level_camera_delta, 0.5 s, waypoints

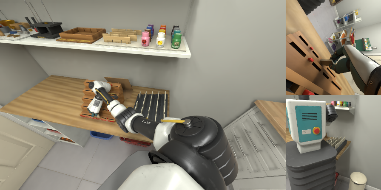R -353 611 396, -46 89 6, -11 1 -99, 1, tips 15 37 124, 24 55 125, 7 53 125, -11 43 56, -22 42 51. Base. Head -45 46. Camera 686, 0 72 70, 100 0 0

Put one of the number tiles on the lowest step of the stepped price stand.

R501508500500500500499t499511496i499496499m498494497r500500500l501500501 B500500500 E501500
